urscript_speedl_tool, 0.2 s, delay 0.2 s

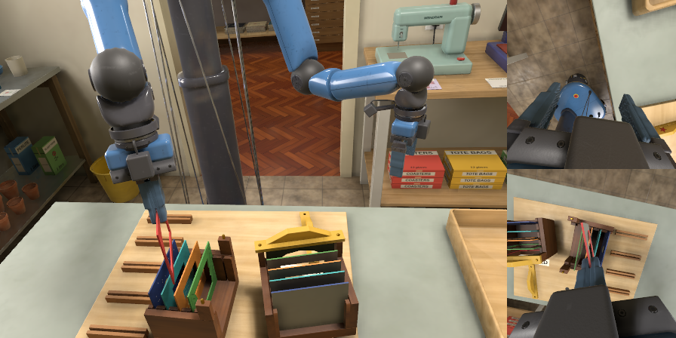R -199 392 468, 5 97 -22, -97 0 -23, 2. L 313 554 785, 0 100 0, -56 0 -83, 94. Base. Camera 675, -6 57 82, 99 11 0

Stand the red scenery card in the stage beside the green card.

speedl(in_tool([0.009, -0.098, 0.028, -0.14, -0.03, 0.62]), a=5) # right
rq_move(255) # right
speedl(in_tool([0.000, 0.000, 0.000, 0.00, 0.00, 0.00]), a=5) # left
rq_move(0) # left
set_base([0.000, 0.000, 0.00])
